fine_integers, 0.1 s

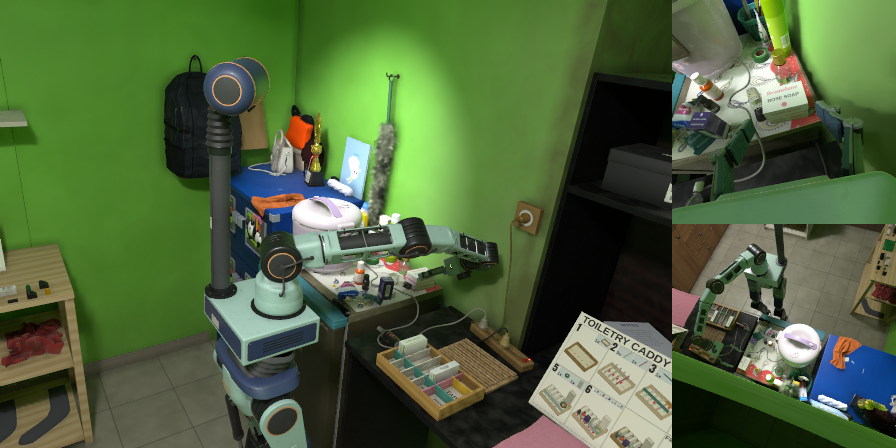R 712 78 90, 4 77 -63, 100 -6 0, 104. Base. Camera -542 -1033 920, 54 75 -38, 83 -55 8
71164,7784,9040,-17454,-16525,-8324,10351,0,0,0

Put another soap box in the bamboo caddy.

71375,8844,8340,-17442,-16407,-8449,10351,5,12,0
